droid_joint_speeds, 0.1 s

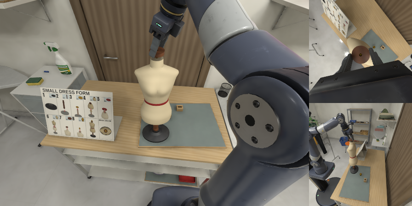R joints -18 16 49 13 97 136, 477 190 1348, 21 30 -93, 91 -42 7, 52. Torso joints 529. Base. Head 5 46. Camera 21 161 1555, 69 6 -72, 9 -100 0

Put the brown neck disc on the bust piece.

[-0.01, -0.05, 0.14, 0.00, -0.08, -0.01, 0.61, 0.000, 0.000, 0.000, 0.00, 0.00, 0.00]
